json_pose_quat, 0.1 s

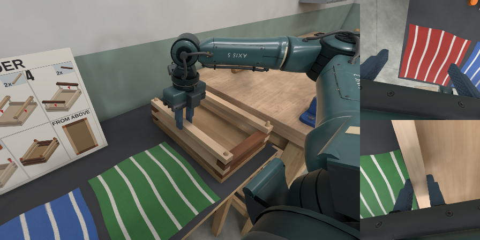R 408 -322 97, 0 0 -100, -1 -100 0, 25. L 437 465 211, 0 0 -100, 0 -100 0, 110. Base. Head -39 38. Camera 97 -54 425, 61 -50 -61, -63 -78 0
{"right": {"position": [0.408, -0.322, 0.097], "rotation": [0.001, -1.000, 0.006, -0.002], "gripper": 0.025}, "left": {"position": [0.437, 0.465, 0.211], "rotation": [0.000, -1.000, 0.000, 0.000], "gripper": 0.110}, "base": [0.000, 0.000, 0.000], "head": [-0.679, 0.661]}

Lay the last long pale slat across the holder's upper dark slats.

{"right": {"position": [0.408, -0.322, 0.092], "rotation": [0.001, -1.000, 0.005, -0.003], "gripper": 0.017}}
